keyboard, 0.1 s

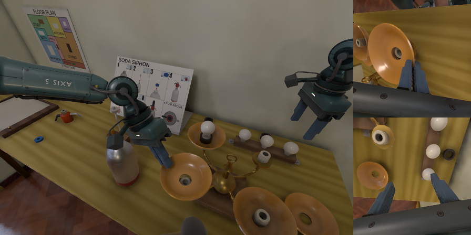R 370 314 345, 0 100 1, 11 -1 99, 70. L -28 353 246, 43 86 -28, -68 52 52, 4. Base. Camera 529, 0 63 77, 100 0 0

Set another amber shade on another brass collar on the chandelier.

L> f5
